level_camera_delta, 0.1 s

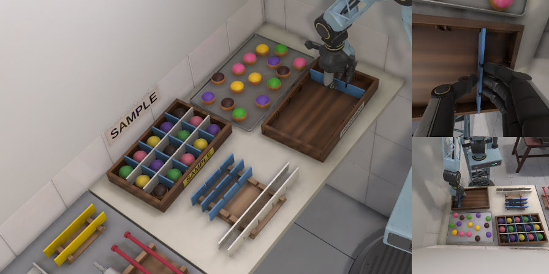R 248 1453 1394, 9 99 12, 59 -15 79, 9, tips 0 -17 176, 30 15 178, 0 15 178, -30 15 178. Base. Camera 1508, -10 77 63, 99 13 0

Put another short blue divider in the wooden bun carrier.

R500498500500500500503t500498500i500502500m500502500r500502500
